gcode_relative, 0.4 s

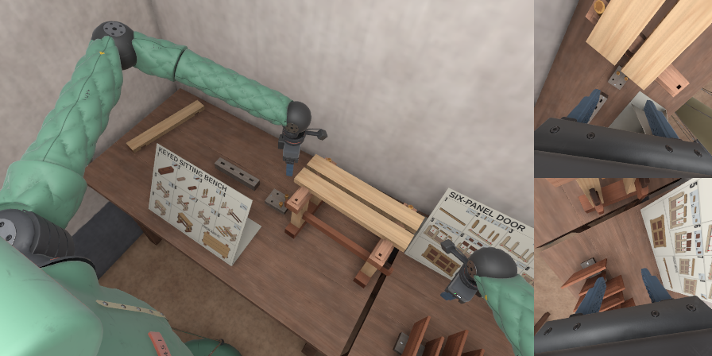R 763 -388 283, 14 1 -99, 99 1 14, 63. L 748 188 301, 0 -1 -100, -83 -56 0, 78. Base. Camera 234 -222 1193, 38 40 -83, 71 -70 -1

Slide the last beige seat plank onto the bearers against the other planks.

T2 G91 G1 X-12.2 Y93.4 Z-25.5 A0.2 B0.0 C8.0 S77.7
